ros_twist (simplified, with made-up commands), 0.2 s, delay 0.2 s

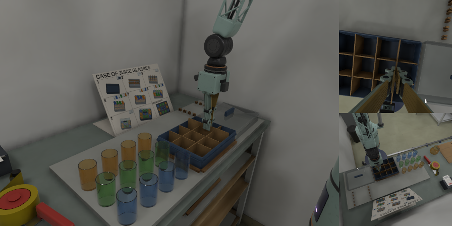R 606 -10 931, 0 -1 -100, 0 -100 1, 1. Camera 202 780 1363, 57 -72 -40, -77 -64 5

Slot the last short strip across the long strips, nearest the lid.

twist: {linear: {x: 0.001, y: 0.000, z: -0.024}, angular: {x: 0.00, y: 0.00, z: 0.00}}
gripper: {position: 0.000}
